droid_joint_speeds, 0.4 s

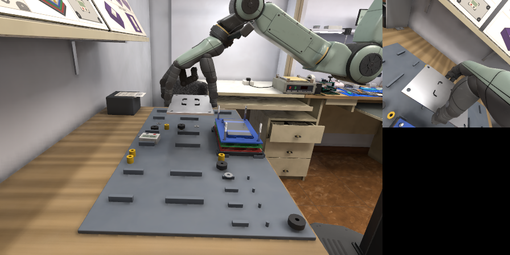R joints -13 16 102 -3 -81 4, 657 146 140, 1 0 -100, 99 15 1, 102, tips 20 -4 149, 31 117 150, 8 118 150, -14 52 67. Torso joints 709. Base. Camera 569 716 281, 14 -92 -36, -99 -16 3

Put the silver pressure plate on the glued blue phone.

[0.03, -0.18, 0.27, 0.02, -0.09, -0.03, 0.24, 0.000, 0.000, 0.000, 0.000, 0.000, 0.000, 0.000, 0.000, 0.000, 0.000, 0.000, 0.000, 0.000, 0.000, 0.000, 0.000]
